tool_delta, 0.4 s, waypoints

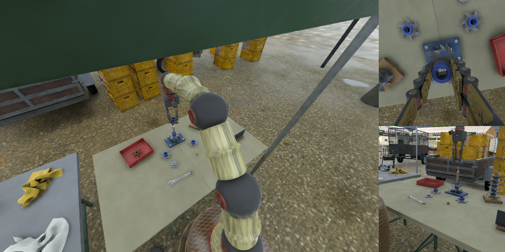R -109 592 654, 0 100 0, -91 0 -42, 32. Base. Camera 859, 0 71 70, 100 0 0

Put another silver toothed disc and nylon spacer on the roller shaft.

R478502524500498500468 B501501500
